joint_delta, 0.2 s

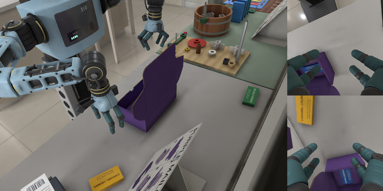R joints 91 54 -89 102 91 -91 -119, 479 -233 940, 0 0 -100, -98 22 0, 72, tips 19 -44 131, 19 44 131, -19 44 131, -19 -44 131. L joints 110 70 -103 132 -76 84 130, 349 203 965, -5 -13 -99, 34 93 -14, 60, tips 19 38 120, 19 -38 120, -19 -38 120, -19 38 120. Torso joints 660. Base. Camera 903 -520 1486, -49 55 -67, 79 61 -8

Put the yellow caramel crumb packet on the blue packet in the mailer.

R496543500401490500403501t500500500i500500500m500500500r500499500 L501499500499501501500501t500500500i500499501m500500500r500500500 B500500500
